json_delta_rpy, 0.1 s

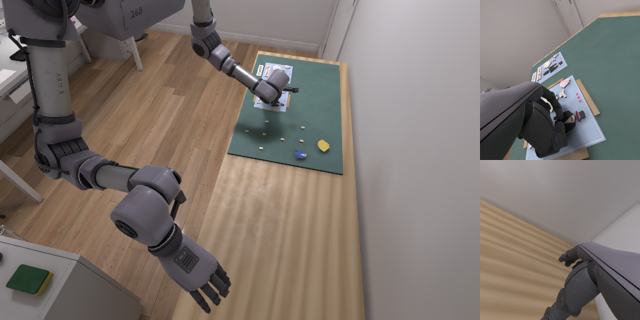R 486 -386 1040, 0 0 -100, 100 0 0, 96, tips 15 -12 123, 26 105 124, 5 106 125, -16 106 122, -40 102 103. L 260 440 837, 0 -1 -100, 49 -87 0, 0, tips 15 -37 108, 22 -55 109, 5 -44 67, -12 -41 60, -27 -39 54. Base. Camera 627 -488 1654, -31 53 -79, 84 53 3

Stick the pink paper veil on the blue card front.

{"left": {"grip": 0.25, "index": {"index_x": 0.4, "index_y": -1.6, "index_z": 0.0}, "middle": {"middle_x": 0.0, "middle_y": 0.7, "middle_z": 1.9}, "little": {"little_x": 0.2, "little_y": 0.6, "little_z": 1.6}}}
